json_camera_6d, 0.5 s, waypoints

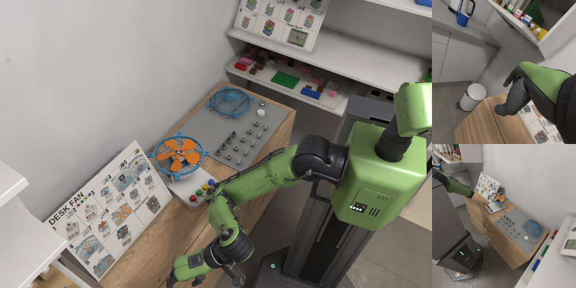R -92 390 981, -24 67 70, -95 -3 -30, 34, tips 15 13 124, 15 80 125, 7 44 74, -10 40 66. Base. Camera 2041, 1 -67 -74
{"arm": {"position": [-0.092, 0.390, 0.981], "rotation": [0.180, 0.743, -0.644, -0.954, -0.028, -0.299], "gripper": 0.034, "thumb": [0.015, 0.013, 0.124], "index": [0.015, 0.080, 0.125], "middle": [0.007, 0.044, 0.074], "ring": [-0.010, 0.040, 0.066]}, "base": [0.000, 0.000, 0.000]}

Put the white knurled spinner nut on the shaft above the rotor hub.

{"arm": {"position": [-0.094, 0.390, 0.982], "rotation": [0.179, 0.744, -0.643, -0.954, -0.029, -0.299], "gripper": 0.033, "thumb": [0.015, 0.013, 0.124], "index": [0.015, 0.080, 0.125], "middle": [0.007, 0.044, 0.074], "ring": [-0.010, 0.041, 0.066]}, "base": [-0.021, 0.000, 0.035]}
